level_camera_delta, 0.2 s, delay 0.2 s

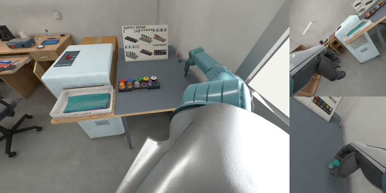R 318 480 723, 0 100 0, 30 0 95, 39, tips 15 20 124, 21 74 125, 4 74 125. L -412 377 -88, -10 97 22, 40 25 -88, 32, tips 15 -23 124, 21 -70 125, 4 -70 125. Base. Head -59 46. Camera 524, 0 72 70, 100 0 0

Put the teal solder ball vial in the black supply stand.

R500505500500500500499t500503500i500498500m500498500 L500500500500500500499t500501500i499499500m500500500 B500500500 E500500
